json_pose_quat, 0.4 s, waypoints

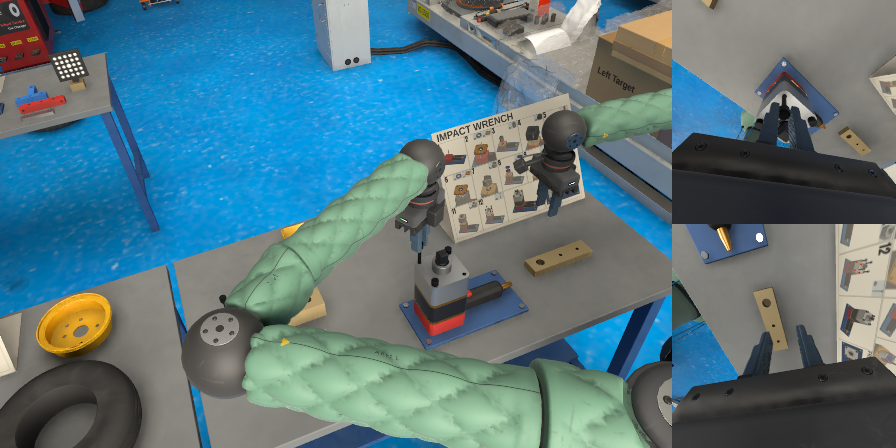R 611 -195 171, 0 0 -100, 98 -19 0, 34. L 640 163 235, 0 0 -100, 32 -95 0, 14. Camera 3 675 1035, 66 -33 -67, -52 -85 -9
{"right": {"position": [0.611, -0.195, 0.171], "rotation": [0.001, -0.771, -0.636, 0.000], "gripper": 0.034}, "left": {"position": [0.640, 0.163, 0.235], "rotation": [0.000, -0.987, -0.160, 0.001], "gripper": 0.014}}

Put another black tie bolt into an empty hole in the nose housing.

{"right": {"position": [0.611, -0.196, 0.171], "rotation": [0.000, -0.771, -0.636, 0.001]}, "left": {"position": [0.640, 0.163, 0.202], "rotation": [0.000, -0.961, -0.276, 0.002], "gripper": 0.006}}
